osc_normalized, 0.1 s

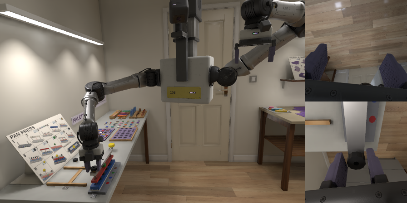R 571 -281 904, 0 0 -100, -51 86 0, 37. L 342 336 1347, 0 0 -100, 0 -100 0, 94. Base. Camera 1069 288 1333, -88 -44 -19, -44 90 -5

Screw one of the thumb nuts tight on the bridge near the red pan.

[0.000, 0.000, 0.000, 0.000, 0.000, 0.000, 0.56, 0.000, 0.000, 0.000, 0.000, 0.000, 0.000, -1.00, 0.000, 0.000, 0.000]
